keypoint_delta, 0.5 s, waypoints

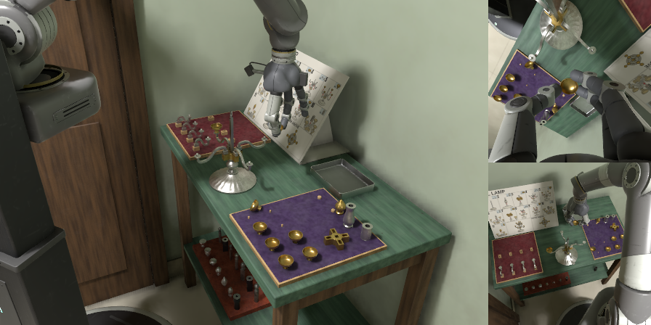R 93 515 1059, -1 100 0, 46 0 89, 25, tips 0 -27 175, 30 9 178, 0 21 178, -30 105 171. Base. Camera 712, 0 51 86, 100 1 0

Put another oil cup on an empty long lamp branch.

R481512557500499519502499480t500502499i500499499m500497499r500501500 B500500500
